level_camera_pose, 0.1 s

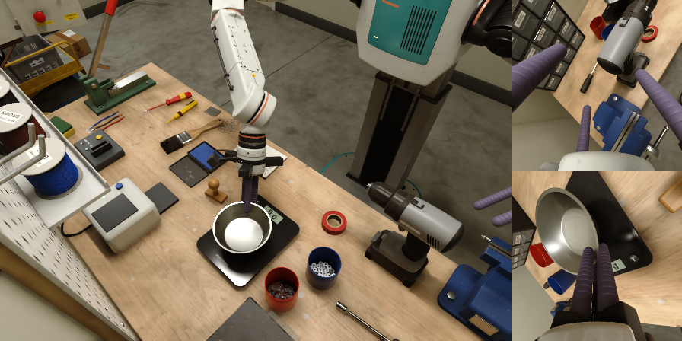R -45 694 466, -9 86 -49, -76 25 59, 9. L 400 527 295, -82 56 -14, 4 30 95, 116. Camera 771, -3 77 64, 100 4 0
R489673366491586451424525559009 L600632324418556486504530595116

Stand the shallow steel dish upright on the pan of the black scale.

R488679366490586450424525560000 L600632324418555486504530595116
